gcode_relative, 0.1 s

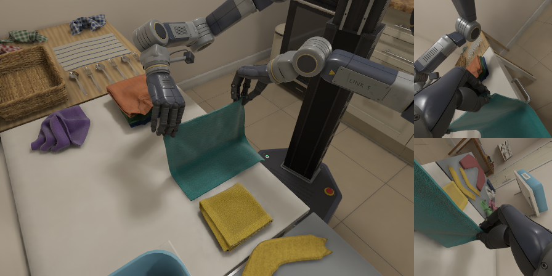R 598 -182 951, 38 12 -92, 25 94 23, 0, tips 17 42 124, 22 54 127, 4 45 125, -13 47 121, -28 49 110. L 365 -119 946, 26 -23 -94, 25 95 -17, 0, tips 14 -39 125, 22 -51 126, 3 -48 126, -13 -47 122, -27 -49 110. Base. Camera 905 205 1415, -53 -46 -71, -65 76 0

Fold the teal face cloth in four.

T1 G91 G1 X-1.6 Y-6.6 Z-6.7 A0.2 B-0.2 C0.0 S0.0
T2 G91 G1 X-1.9 Y-7.2 Z-6.6 A0.5 B-0.1 C0.0 S0.0
